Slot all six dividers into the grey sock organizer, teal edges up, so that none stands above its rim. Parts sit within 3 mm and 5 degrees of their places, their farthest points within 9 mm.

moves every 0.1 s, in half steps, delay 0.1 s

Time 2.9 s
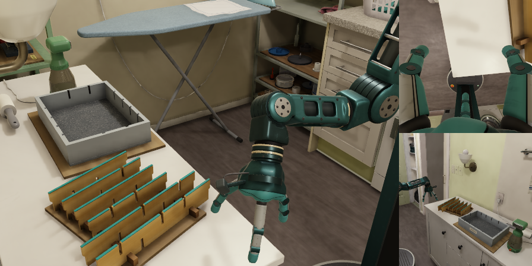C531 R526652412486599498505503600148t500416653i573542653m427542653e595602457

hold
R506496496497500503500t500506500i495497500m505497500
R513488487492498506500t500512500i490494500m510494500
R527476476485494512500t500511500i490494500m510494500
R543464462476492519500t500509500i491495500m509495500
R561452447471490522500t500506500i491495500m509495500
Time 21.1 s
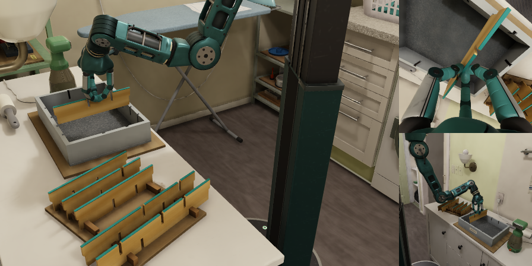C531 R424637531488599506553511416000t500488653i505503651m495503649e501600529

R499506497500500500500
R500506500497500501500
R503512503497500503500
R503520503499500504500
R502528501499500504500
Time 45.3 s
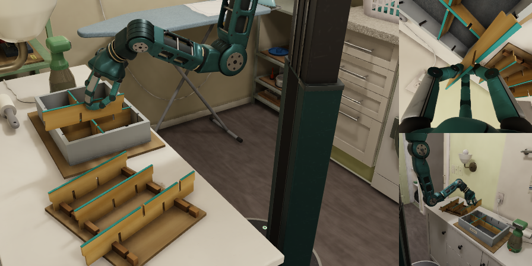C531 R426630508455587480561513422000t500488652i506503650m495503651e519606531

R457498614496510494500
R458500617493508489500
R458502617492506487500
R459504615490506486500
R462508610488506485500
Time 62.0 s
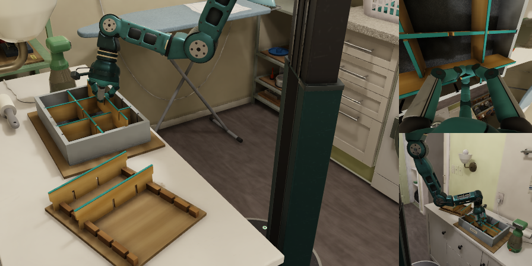C531 R421649555474591533502467594000t500494650i506503650m489506653e501601542

hold
R500502500501500496500
R499504497504500493500
R497508497506500489500
R497514497506500489500
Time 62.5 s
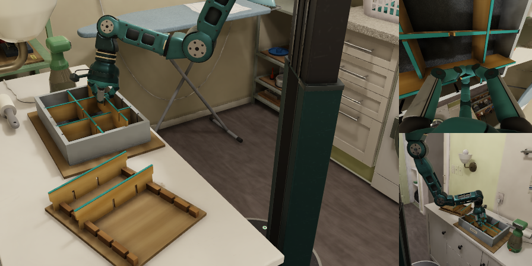C531 R421651555478591535501464593000t500494650i506503650m489506653e498600542

R498522499504500493500
R500524500501500496500
R500522500
R500518500
R500514500
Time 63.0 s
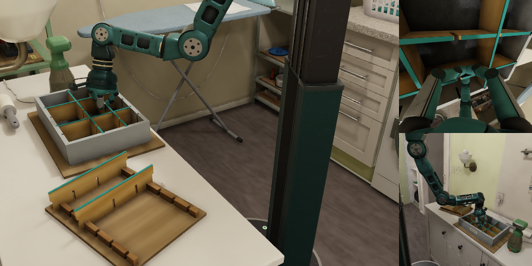C531 R421656555482591537500462593000t500494650i505503650m489506653e497599542

R500514500
Rt500523484
hold
R502508501
R502504501
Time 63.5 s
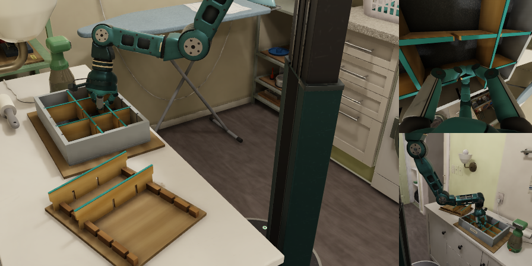C531 R421656555481591537500462593000t500494650i506503650m489506653e496599542

R502502501
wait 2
Rt500520486i475485478m532481473
Rt500506495i489494491m517490487
Rt500489501i508504500m498501497
Rt500483502i515509502m491505499
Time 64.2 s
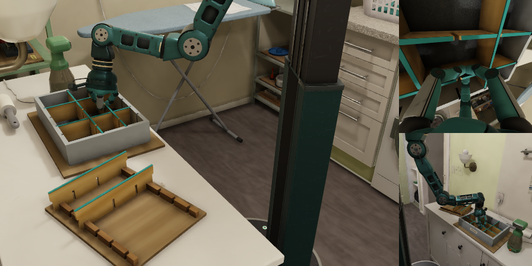C531 R421656555482591537499462593002t500492650i506504649m488507652e496599542

Rt500482503i515509503m490506500
Rt500489502i512507503m491505501
Rt500497500i504502501m496502501
Rt500501500
Rm501500500
hold
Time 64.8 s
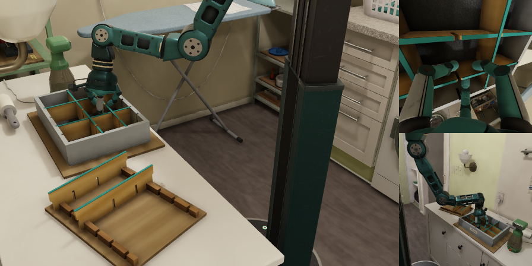C531 R421656555482591537499462593032t500476653i521512652m479512652e497599542

R500496500
R500492500
R500488500
R500484500
R501472498
